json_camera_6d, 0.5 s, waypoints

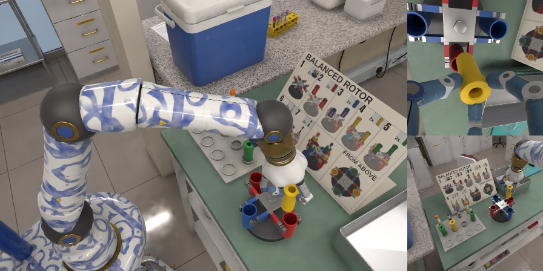R 200 123 718, 35 59 73, 94 -28 -22, 32, tips 0 -25 146, 21 11 146, -21 12 146. Camera 1741, -7 -65 -76
{"arm": {"position": [0.200, 0.123, 0.718], "rotation": [-0.078, -0.760, 0.645, 0.935, -0.280, -0.217], "gripper": 0.032, "thumb": [0.000, -0.025, 0.146], "index": [0.021, 0.011, 0.146], "middle": [-0.021, 0.012, 0.146]}}

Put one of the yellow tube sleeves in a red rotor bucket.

{"arm": {"position": [0.208, 0.145, 0.711], "rotation": [-0.051, -0.756, 0.652, 0.939, -0.259, -0.227], "gripper": 0.017, "thumb": [0.000, -0.019, 0.144], "index": [0.013, 0.006, 0.143], "middle": [-0.015, 0.009, 0.143]}}
